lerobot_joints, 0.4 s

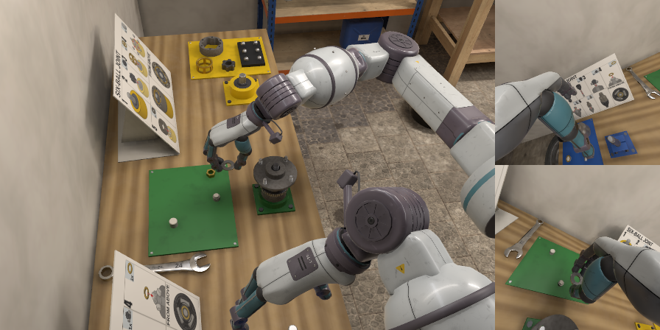R joints -22 90 70 115 67 -74 49, 664 -554 960, 3 0 -100, 93 -36 3, 27, tips 21 33 153, 34 80 154, 9 80 154. L joints 149 25 -78 102 79 -98 76, 706 -56 1178, 0 0 -100, -100 0 0, 119, tips 21 14 152, 30 -130 154, 6 -130 154. Torso joints 279. Base. Camera 857 223 1876, -20 -62 -76, -96 30 1
{"right_j1.pos": -21.7, "right_j2.pos": 90.3, "right_j3.pos": 69.5, "right_j4.pos": 115.2, "right_j5.pos": 67.2, "right_j6.pos": -73.7, "right_j7.pos": 48.5, "right_grip.pos": 22, "right_thumb_x.pos": 21.4, "right_thumb_y.pos": 32.8, "right_thumb_z.pos": 152.9, "right_index_x.pos": 33.9, "right_index_y.pos": 80.3, "right_index_z.pos": 154.2, "right_middle_x.pos": 8.9, "right_middle_y.pos": 79.6, "right_middle_z.pos": 154.2, "left_j1.pos": 149.4, "left_j2.pos": 24.9, "left_j3.pos": -78.5, "left_j4.pos": 102.4, "left_j5.pos": 79.0, "left_j6.pos": -98.1, "left_j7.pos": 75.6, "left_grip.pos": 100, "left_thumb_x.pos": 21.5, "left_thumb_y.pos": 13.6, "left_thumb_z.pos": 151.9, "left_index_x.pos": 29.9, "left_index_y.pos": -129.6, "left_index_z.pos": 153.6, "left_middle_x.pos": 5.8, "left_middle_y.pos": -130.2, "left_middle_z.pos": 154.5, "t1.pos": 279.3, "forward.pos": 0.0, "left.pos": 0.0, "turn_left.pos": 0.0}

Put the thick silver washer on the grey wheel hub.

{"right_j1.pos": -25.2, "right_j2.pos": 83.5, "right_j3.pos": 81.3, "right_j4.pos": 125.8, "right_j5.pos": 69.4, "right_j6.pos": -83.6, "right_j7.pos": 50.1, "right_grip.pos": 10, "right_thumb_x.pos": 22.3, "right_thumb_y.pos": 44.6, "right_thumb_z.pos": 150.2, "right_index_x.pos": 32.9, "right_index_y.pos": 74.4, "right_index_z.pos": 152.6, "right_middle_x.pos": 8.7, "right_middle_y.pos": 74.7, "right_middle_z.pos": 152.4, "left_j1.pos": 149.5, "left_j2.pos": 24.9, "left_j3.pos": -78.8, "left_j4.pos": 102.4, "left_j5.pos": 79.1, "left_j6.pos": -97.8, "left_j7.pos": 75.6, "left_grip.pos": 100, "left_thumb_x.pos": 21.5, "left_thumb_y.pos": 13.6, "left_thumb_z.pos": 151.9, "left_index_x.pos": 29.9, "left_index_y.pos": -129.6, "left_index_z.pos": 153.6, "left_middle_x.pos": 5.8, "left_middle_y.pos": -130.2, "left_middle_z.pos": 154.5, "t1.pos": 280.5, "forward.pos": 0.0, "left.pos": 0.0, "turn_left.pos": 0.0}
